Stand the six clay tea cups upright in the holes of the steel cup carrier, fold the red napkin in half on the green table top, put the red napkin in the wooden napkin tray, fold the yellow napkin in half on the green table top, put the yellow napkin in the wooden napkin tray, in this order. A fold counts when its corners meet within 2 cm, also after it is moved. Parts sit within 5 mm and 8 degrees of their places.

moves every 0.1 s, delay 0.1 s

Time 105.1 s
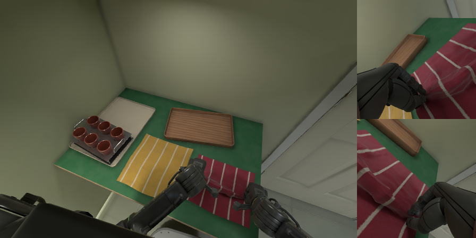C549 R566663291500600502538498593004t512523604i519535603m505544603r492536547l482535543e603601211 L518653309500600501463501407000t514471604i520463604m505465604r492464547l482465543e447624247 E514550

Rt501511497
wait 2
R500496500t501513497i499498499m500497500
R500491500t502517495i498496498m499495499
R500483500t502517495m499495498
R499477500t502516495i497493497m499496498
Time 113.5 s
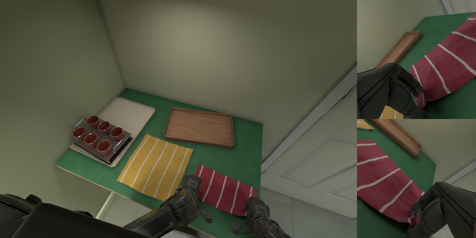C549 R561659278502600505536495593032t507498604i517539604m504545605r492536547l482535543e604597202 L513659296502600506464506407037t507504604i518454606m504454605r492464547l482465543e434622241 E514550

hold
hold
R500499503 L501499504499500500500
R502498507499500500500 L503498509498500501500
R504498513498500501500 L506498518497500501500
R506498517497500501500 L508499524496500501500
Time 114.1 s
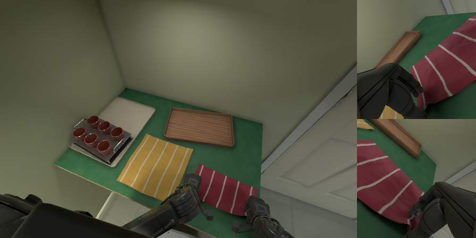C549 R562659280501600504536496593034t506496604i517540605m504545605r492536547l482535543e605597204 L514659298501600504464504407036t507503604i518454606m504454605r492464547l482465543e437623243 E514550

R506499517497500501500 L508499525496499501500
R505500515497500501500 L507500521
R503506509 L504506513
R500512504 L502512506
R499513500 L500513502500500500500
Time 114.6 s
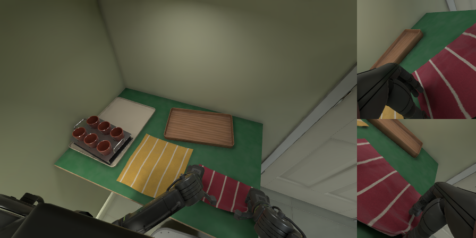C549 R563660284500600500536500593034t506496604i517540605m504545605r492536547l482535543e605598207 L517660305500600500464500407036t507503604i518454606m504454605r492464547l482465543e441623248 E514550

R499509499 L499509500
R499505499 L499505499
L498502498
R497501495 L496501493
R495500491 L494501488
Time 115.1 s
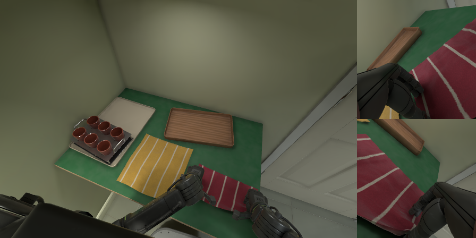C549 R563663285500600500536500593034t506496604i517540605m504545605r492536547l482535543e604600207 L517663306500600500464500407036t507503604i518454606m504454605r492464547l482465543e442624249 E514550

R493500487 L491501484
R492500484 L490501481
R492500484 L490501480
R492500485 L491501481
R494500489 L493501486
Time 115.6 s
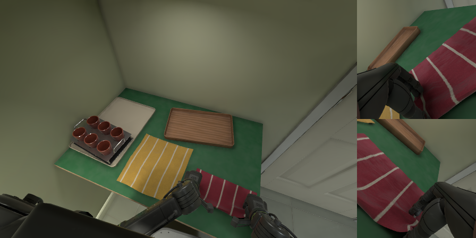C549 R561663279500600501536499593034t506496604i517540605m504546605r492536547l482535543e603599204 L514663299500600500464500407037t507503604i518453606m504454605r492464547l482465543e438623244 E514550

R496500493
R498498497 L497499495
R499495499i501503501 L498496497
R499490499e505496503 L499490498
R499486499i501503501 L499486499
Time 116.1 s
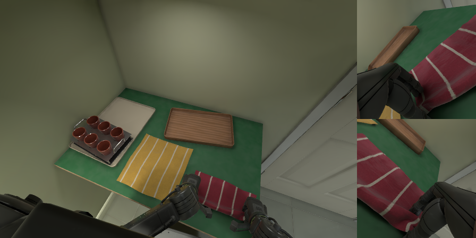C549 R560662278500600500536500593035t506496604i517541605m504545605r492536547l482535543e603598203 L513662297500600500464500407036t507503604i518454606m504454605r492464547l482465543e436623242 E514550

R499488499i500503501 L499488500
Ri500503501 L499493500
Ri500503501
R499499500i500503501
Ri500503501
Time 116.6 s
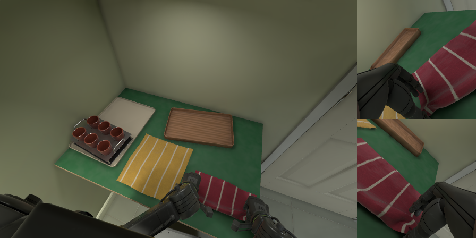C549 R560659278500600500536500593036t506496604i518545606m504545605r492536547l482535543e605597204 L513659297500600500464500407036t507503604i518454606m504454605r492464547l482465543e437623242 E514550

Ri500503501
R499500499i501506501 L499500499
R497501496500501499500 L498501496500501500500
R496502492 L497502493
R494504487501502499500i500505501 L495505489501502500500
R493507485 L494507487501503499500
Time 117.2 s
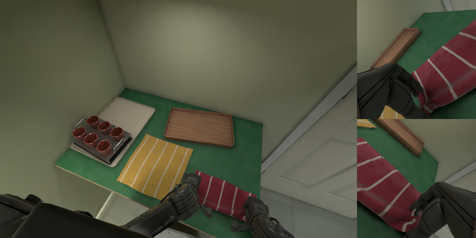C549 R559659277500600500536500593038t506496604i518549607m504545605r492536547l482535543e604598203 L513659296500600500464500407036t507503604i518454606m504454605r492464547l482465543e436623242 E514550

R494509488501502500500 L495509490
R496510492i500501500 L496510494
R498507497500501500500i500499500
Ri500498500
Ri500497499
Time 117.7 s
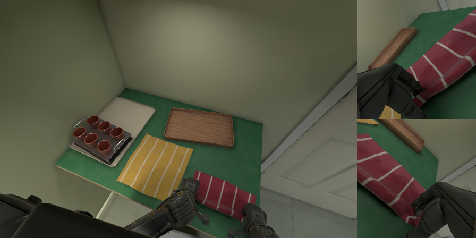C549 R558662273501600501539499592040t506496604i518552608m504545605r492536547l482535543e602599200 L511663293501600501461501408036t507503604i518454606m504454605r492464547l482465543e433622240 E514550

Ri500499500
R499501499i500498499
Ri500496499
Ri500497499
Ri500495498
Lt501495500
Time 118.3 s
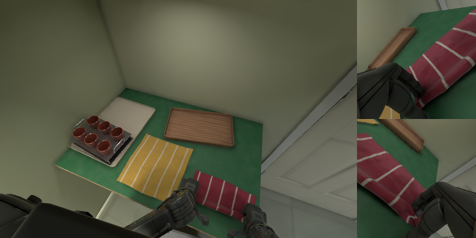C549 R558662273501600501539498592039t506496604i518551607m504545605r492536547l482535543e602599200 L511663293501600501461501408036t507503604i518454606m504454605r492464547l482465543e433622239 E514550

Ri500496499 Lt503484500
Lt504472501
Lt505466498
Lt505469495
Lt506467488
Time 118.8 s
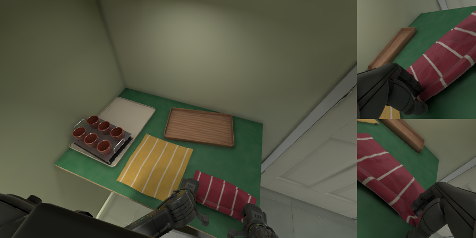C549 R558663273501600501539499592037t506496604i518547606m504545605r492536547l482535543e602599200 L511663293501600501461501408012t510479606i518454606m504454605r492464547l482465543e433622239 E514550

Lt504477491
Lt503485493
Lt502489495
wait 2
Rt502512500 Lt501490496
Rt504523501
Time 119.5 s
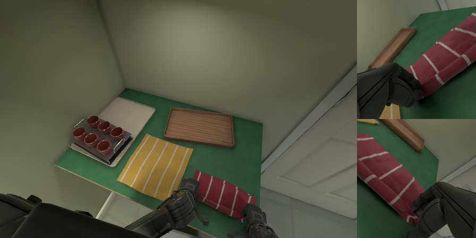C549 R558663273501600501539499592035t507499605i518546606m504545605r492536547l482535543e602599201 L511662293501600501461501408000t514461602i518450607m503451607r492464547l482465543e433622240 E514550

Rt505533500
Rt505533496
Rt505530493
Rt506529488
Rt504518493
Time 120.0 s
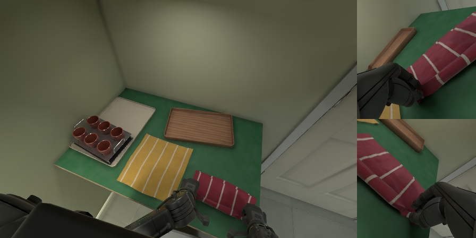C549 R558663273501600501539499592000t512535603i518547606m504547606r492536547l482535543e602599201 L511662293501600501461501408000t514460602i518449607m503451607r492464547l482465543e433622240 E514550

Rt503514494i499497499
Rt502511495
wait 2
Rt500499500i501491497m501495497r500498508l501498507 Lt499508502i502506498m502507498r500503509l501502507
Rt501506498i501488496m501492496r500498506l501498505
Rt501512495i499486495m501490495r500500502l500499502 Lm501508498
Rr500500498l500500498 Li500502499m500507499
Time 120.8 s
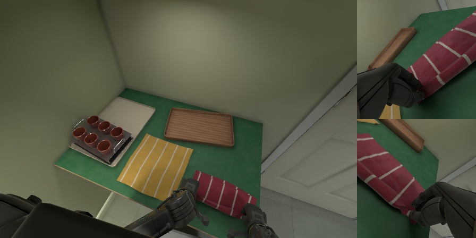C549 R558662273501600501539499592000t514536603i520548606m505547606r492534552l482533547e602599201 L511662293501600501461501408000t514466603i520452606m505454606r492467553l482467548e433622240 E514550

Lt499502501m500506500
Rr500500498l500501498 Lt499497499i499502499m500502498
R499496500r500500498 L499497499t500489497i499505499m499505497r500499498l500500499
R500490500l500501498 L500491500t501482493i498509497m499508494r500500497l500500498
R500482500r500501498 L500483501t502482493i498509497
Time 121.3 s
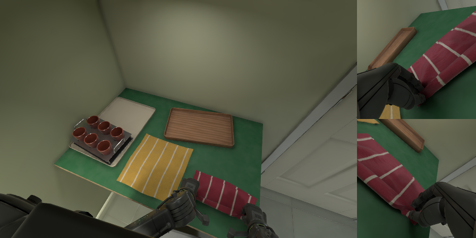C549 R558662273501600501539499592000t514536603i519547606m506547606r492534549l482534545e602599200 L511662293501600501461501408000t513468604i520455605m505458605r492466555l482467550e433622239 E514550

R500477500 L500477501501500500500r500500498l501500498
R500477500l500501499 L499477501m497509495r500500498l501500498
R500480500r500501499 L499480500r500500498
R499487500 L499487500r500500498l500500498
Lt502482493i498508497r500500498l500500498
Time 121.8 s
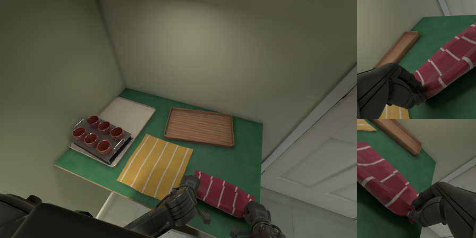C549 R558654273501600501539499592000t514536603i519547606m506547606r492535547l482535543e605596201 L511654294501600502461502408000t512468604i520457605m504458605r492467551l483467546e434622240 E514550

Lr500500498
Lr500500498l500499498
Lr500499498
hold
L499501499l500499499
R499504498502500499500 L499504498501500500500r500499499
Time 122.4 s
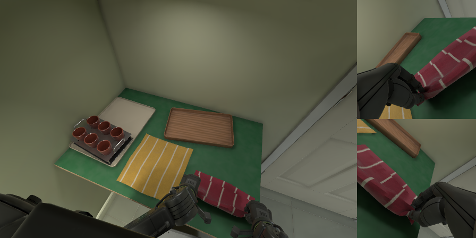C549 R558653273501600501539499592000t514536603i519547606m506547606r492536547l482535543e605596201 L511653294501600502461502408000t512467604i519457605m504458605r492466548l482466543e434622240 E514550

R498509497503500499500 L498509496503500499500
R497516494505501498500 L497515494505501498500
R496520492507501497500 L496520492506501497500r499499499e484496493
R496520492507501497500 L496520492507501497500
R496517493506501497500 L496517493506501497500
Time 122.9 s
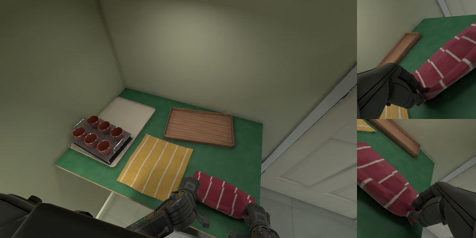C549 R557658272503600507539493592000t514536603i519547606m506547606r492536547l482535543e602598197 L511658292502600507461507408000t512467604i519457605m504458605r492465547l482465543e430621237 E514550

R497511495 L497511495r500499500
R498506497502500499500
hold
hold
R500500500
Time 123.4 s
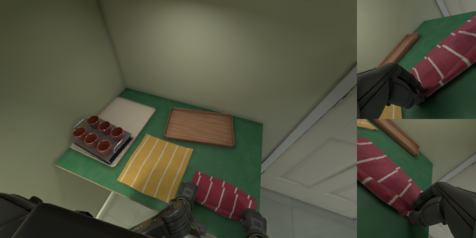C549 R557662270505599511540488591000t514536603i519547606m506547606r492536547l482535543e600599196 L510662291505599511461512409000t512467604i519457605m504458605r491464547l482465543e429620236 E514550

hold
hold
hold
Lt499508500i499497500m499496500
Lt498514502
Lt497515502i499498500
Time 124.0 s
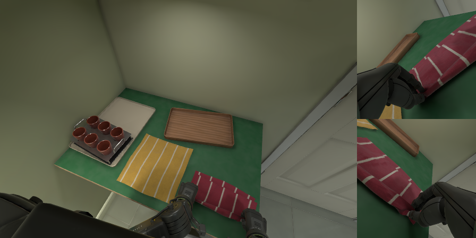C549 R557662270505599511539488591000t514536603i519547606m506547606r492536547l482535543e600599196 L510662291505599511461512409004t512472605i519455605m503456605r491464547l482465543e428620236 E514550

Lt497516501i499499500
Lt497516500
Lt497515499
Lt498513499
Lt498515497
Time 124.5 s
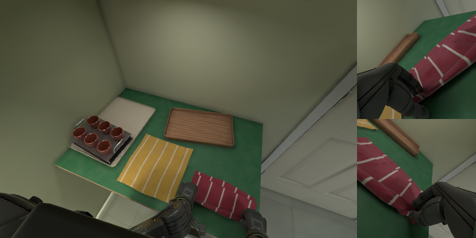C549 R557662270505599511539488591000t514536603i519547606m506547606r492536547l482535543e600599196 L510662291505599511460512409026t507493606i518454605m503454605r491464547l482465543e428620236 E514550

Lt499509498
hold
Lt500501500
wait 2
Lt500499500
Rt498495501i499498499m499499500
Rt497490501i498499499
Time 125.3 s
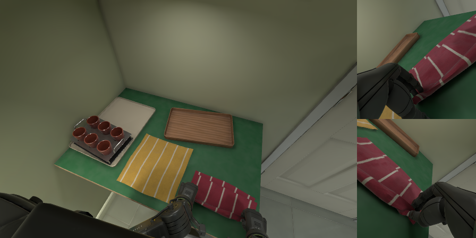C549 R557662270505599511539488591000t514536603i519547606m506547606r492536547l482535543e600599196 L510662291505599511460512409036t506503604i518454605m503454605r491464547l482465543e428620236 E514550

Rt497486502
Rt497484502i499500500m499499499
Rt497484501
Rt497484500m499500500
Rt497485499m499500500
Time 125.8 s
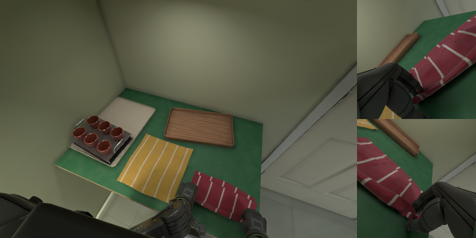C549 R557662270505599511539488591017t509516606i517546606m505546605r492536547l482535543e600599196 L510662291505599511460512409036t506503604i518454605m503454605r491464547l482465543e428620236 E514550

Rt498489499
Rt499492500
Rt499495500
Rt499495500
Rt499495499
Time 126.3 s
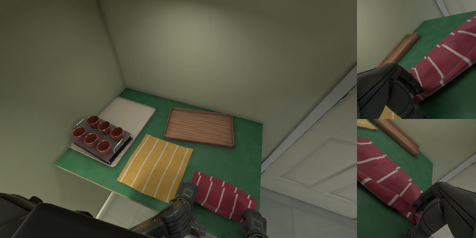C549 R557662270505599511539488591033t507500605i517546606m504546605r492536547l482535543e600599196 L510662291505599511460512409036t506503604i518454605m503454605r491464547l482465543e428620236 E514550

hold
hold
R500497500499500501500e504498504 L500497500498500501500
R500494500497500502500e506497506 L500494500496501501500
R500492500495500502500e507496507 L500492501495501502500
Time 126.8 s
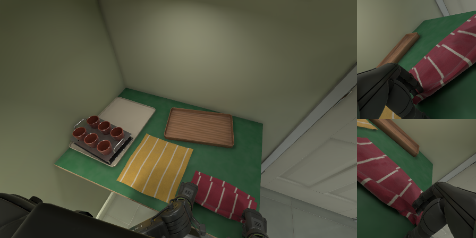C549 R557661270504599511540489591037t506496604i517546606m504546605r492536547l482535543e600599196 L510661291504599510460511409036t506503604i518454605m503454605r491464547l482465543e429620236 E514550

R500491501495500502500 L500492501495500502500
R500494501496500502500 L500494501
R499496500 L499496500498500501500
L499498500
hold
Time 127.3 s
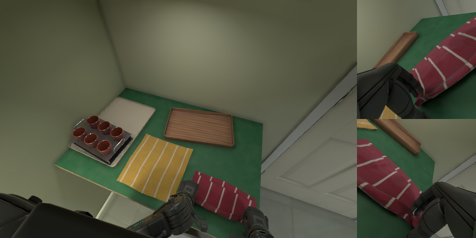C549 R557659270502600505540495592037t506496604i517546606m504546605r492536547l482535543e603597198 L510659291502600505460505409036t506503604i518454605m503454605r491464547l482465543e430621238 E514550

hold
R501497504499500500500 L501497504
R503494510498500500500 L504495510499500501500
R508494520497500501500 L508495520497500501500
R512496528495500502500 L512496529495500502500
R513498530495501502500 L512498530495499502500
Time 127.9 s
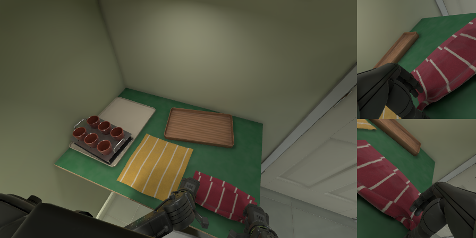C549 R558658273501600503540496592037t506496604i517546606m504546605r492536547l482535543e603598200 L512658294501600504460504409036t506503604i518454605m503454605r491464547l482465543e432622240 E514550

R511500526 L511500526496500502500
R506508517498500501500 L506508516
R503516508499500500500 L503516507499500500500
R500517502 L500517502
R499512499 L499512500
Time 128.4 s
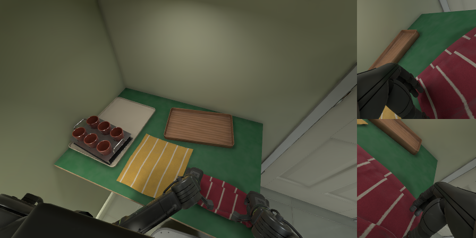C549 R562661282499600498540502592037t506496604i517546606m504546605r492536547l482535543e603600206 L515661302499600498460498408036t506503604i518454605m503454605r491464547l482465543e439623247 E514550

R499506499
R499502500 L499503500
R500501506 L499501505
R500501512 L499501510
R501501518 L499500515
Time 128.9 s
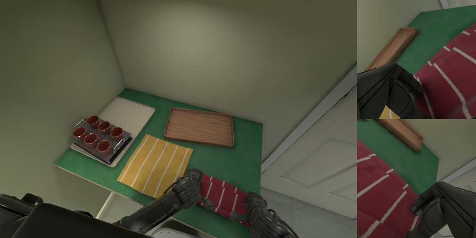C549 R562663283499600498540502591036t506496604i517544605m504545605r492536547l482535543e602601207 L515663303499600499460498408035t506503604i518455605m503455605r491464547l482465543e439623248 E514550

R501500520 L499500517
R500500516 L499500513
hold
R500497503 L499497503
R500493501 L499493500
